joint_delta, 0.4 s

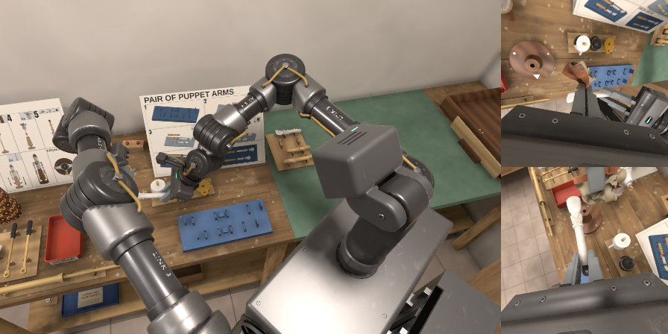R joints 98 11 -104 105 -50 -23 -50, 561 43 199, 43 42 -80, 74 -67 4, 14. L joints 106 -3 -135 39 -62 67 99, 653 89 249, -21 -32 -93, -63 -68 37, 2. Torso joints 740. Base. Camera 49 292 1047, 38 -47 -80, -73 -68 5

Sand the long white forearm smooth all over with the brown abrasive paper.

R502506503500504516485486 L488497450461537583513498 B500500500
